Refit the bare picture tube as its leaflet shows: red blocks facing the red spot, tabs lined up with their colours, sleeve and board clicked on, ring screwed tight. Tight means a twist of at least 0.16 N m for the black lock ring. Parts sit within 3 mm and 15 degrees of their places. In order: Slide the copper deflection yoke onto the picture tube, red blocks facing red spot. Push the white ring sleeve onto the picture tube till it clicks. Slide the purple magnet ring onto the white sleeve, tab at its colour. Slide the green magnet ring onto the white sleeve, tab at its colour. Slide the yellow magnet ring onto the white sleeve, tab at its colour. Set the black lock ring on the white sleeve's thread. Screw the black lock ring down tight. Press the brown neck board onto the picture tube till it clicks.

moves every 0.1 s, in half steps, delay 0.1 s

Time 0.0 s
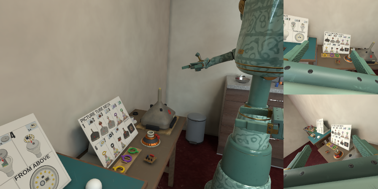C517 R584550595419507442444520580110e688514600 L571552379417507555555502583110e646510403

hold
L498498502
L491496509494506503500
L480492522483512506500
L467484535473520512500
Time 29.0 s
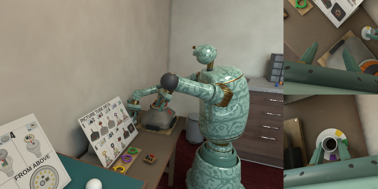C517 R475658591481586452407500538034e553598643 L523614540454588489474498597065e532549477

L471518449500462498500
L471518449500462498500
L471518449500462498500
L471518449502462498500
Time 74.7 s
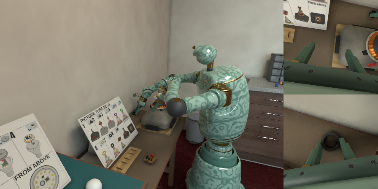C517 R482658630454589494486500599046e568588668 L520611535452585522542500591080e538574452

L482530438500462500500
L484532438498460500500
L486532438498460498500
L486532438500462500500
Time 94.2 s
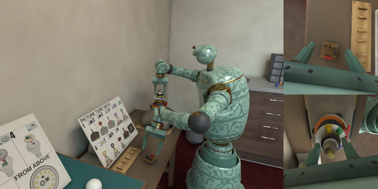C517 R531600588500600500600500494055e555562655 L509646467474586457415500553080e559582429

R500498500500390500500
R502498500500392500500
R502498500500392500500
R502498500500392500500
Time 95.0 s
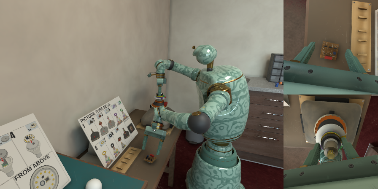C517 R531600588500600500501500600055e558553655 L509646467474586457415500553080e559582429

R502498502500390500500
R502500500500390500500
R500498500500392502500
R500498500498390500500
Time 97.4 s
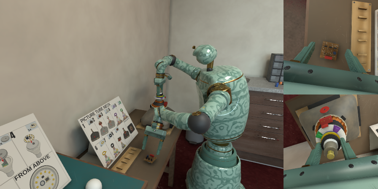C517 R531600588500600501454501411048e561543654 L509646467474586457415500553080e559582429

R500498500500500500497
R500498500500500500497
R500498500500500500497
R500498500500500500497
R500498500500504500497
R500498500500522500497
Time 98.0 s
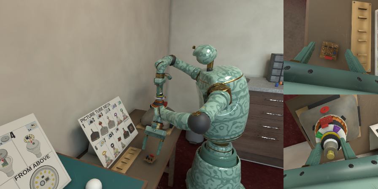C517 R531600588500600501454501411048e561543654 L509646467474586457415500553080e559582429

R500498500500546500497
R500498500500576502497
R500498500500600502497
R502498500500610500500
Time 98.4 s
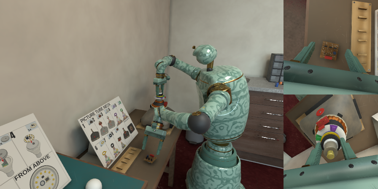C517 R531600588500600501428500431048e560544654 L509646467474586457415500553080e559582429

R502498500500610500497
R502500500500610500497
R502500500500610500497
R502500500500610500497
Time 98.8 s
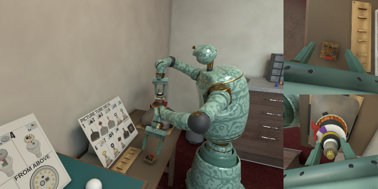C517 R531600588500600500400500505048e560547655 L509646467474586457415500553080e559582429

R502500500500610500497
R502498500500610500497
R502498500500610500500
R502498500500612500497
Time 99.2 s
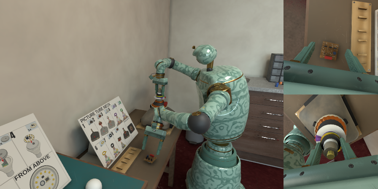C517 R531600588500600500435500576048e559550655 L509646467474586457415500553080e559582429

R502498500500610500497
R502498500500610498497
R502498500500610500497
R502498498502610500500
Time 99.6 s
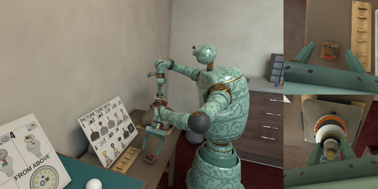C517 R531600588500600499513501599048e558553655 L509646467474586457415500553080e559582429

R502498498500608500500
R502498498500608500500e492526497
R502498498500610498500
R502498498500610500500
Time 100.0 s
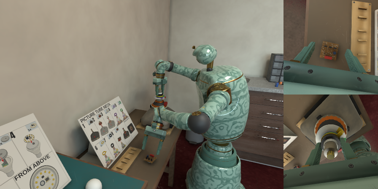C517 R531601588500600500581500558048e557558655 L509646467474586457415500553080e559582429

R502500498500608500500
R502498498498590500500
R500498498498572500497
R500498498500556500500
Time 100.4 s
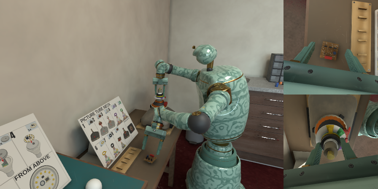C517 R531601588499600500599500486048e555562655 L509646467474586457415500553080e559582429

R500498498500546500500
R500498498500534500500
R500498498500526500500
R500498498498520500500
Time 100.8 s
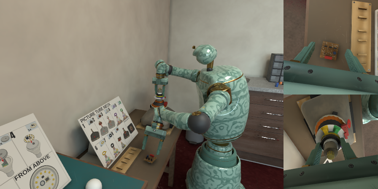C517 R531601588500600500588500453048e555564654 L509646467474586457415500553080e559582429

R500498500498514500500
R500498500500508500500
hold
hold
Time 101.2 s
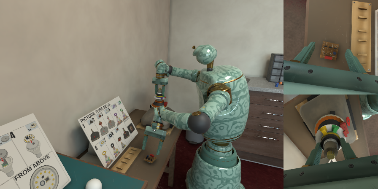C517 R531601588500600500583500444048e555565654 L509646467474586457415500553080e559582429

R500498500500502502512
hold
hold
R502500500
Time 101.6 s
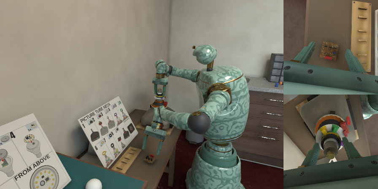C517 R531600588499600500583501444060e555565654 L509646467474586457415500553080e559582429

hold
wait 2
R502476500 L500518502
R502450502 L500538504
R505438511 L500542504
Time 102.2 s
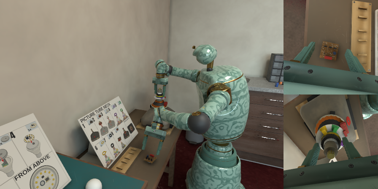C517 R531599588499600500582501443060e555564654 L509648467474586457415500553080e558583429

R506440523502500498500 L500538502
R511454537504500496500 L502534502
R515470552509500493500 L502528500500500500460
R522494570513500489500 L502516500500500500460
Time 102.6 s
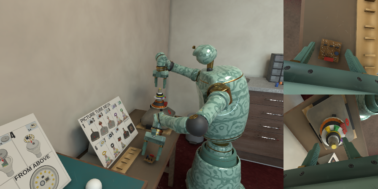C517 R532587593500600501582500443060e558555656 L509656468474586457415500553080e557587431

R524510585517500490500 L500504500500500502460
R526526593519500488500 L500500502500500500490
R525536595519500486500 L500500500500500500490
R526540593521500486500 L502500500502500500490
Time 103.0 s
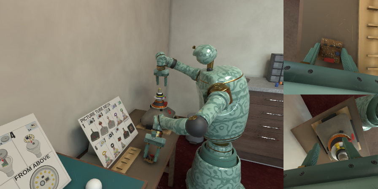C517 R537588610508599513583500444060e567551665 L509658468474586457415500553055e557588432

R528542593521500486500
R528542591521500486500e545490530 L502500500500500500500e500500500
R528542591521498486500e544492528 L500500500
R526538591521498488500e542486522
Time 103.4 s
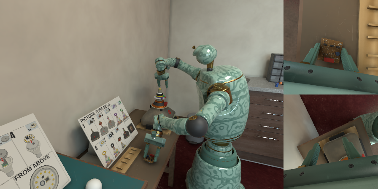C517 R542598630519595527582500443060e576551673 L509658468473586457415500553055e557588431

R524532587519500488500e539484518
R520518570515500491500
R513508551511500493500
R506502527
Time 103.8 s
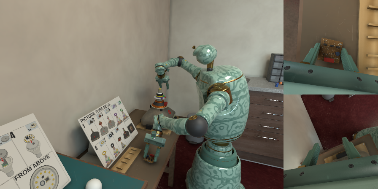C517 R547604648527589538583500444060e585549677 L509658468474586457415500553055e557588431

R501500508504500498500
hold
hold
L502478504500502500500
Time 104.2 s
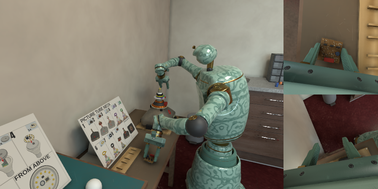C517 R548605651528587541583500444060e586548677 L509658468474586457415500553055e557587431

L503454510500504500500
L506432525500512500500
L510418541500520500500
L515414556498526500500
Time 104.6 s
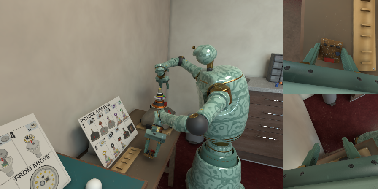C517 R548605651528587541583500444060e586548677 L510650471472587459417500556055e557584431

L516416566498530500500
L515420572500530500500
L517424576500530500500
L521428580500530500500
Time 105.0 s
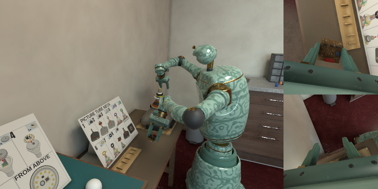C517 R548605651528587541583500444060e586548677 L513632484463586465431500572055e553577434

L521432582500530500500
L520434584500530500500
L522436586500530498500
L522438588500530498500
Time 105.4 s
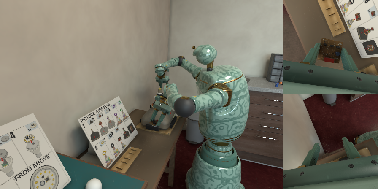C517 R548605651528587541583500444060e586548677 L517617501456586474449500586055e544568443

L522440588500530500500
L524444591500532500500
L526446593502532500500
L526448593502530500500
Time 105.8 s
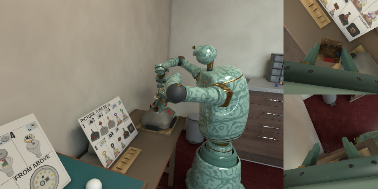C517 R548605651528587541583500444060e586548677 L522604521452586484470501595055e537556458

L526450593500530500500
L525452597500530500500e485476581
L525454599502530500500e487488581
L525460597502530500500
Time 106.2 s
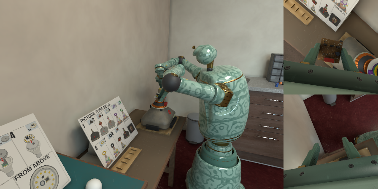C517 R548605651528587541583500444060e586548677 L527593541450586495492501600055e533548475

L527462599502532500500
L529466601502532500500
L529472603502530500500e500510586
L527480601502530500500e502522589
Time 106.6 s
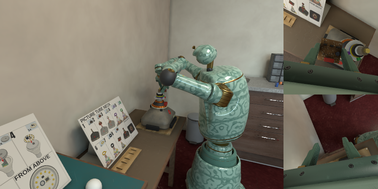C517 R548605651528587541583500444060e586548677 L533585563450587507515501599055e532546493

L526488593502528500500e505526581
L519496572502522500500e504526561
L514500549502514500500
L506500525
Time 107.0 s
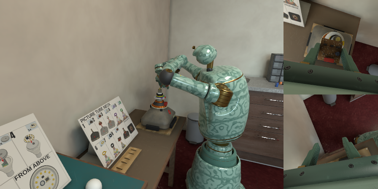C517 R548605651528587541583500444060e586548677 L538583582453587516534501594055e533550509

hold
hold
hold
hold
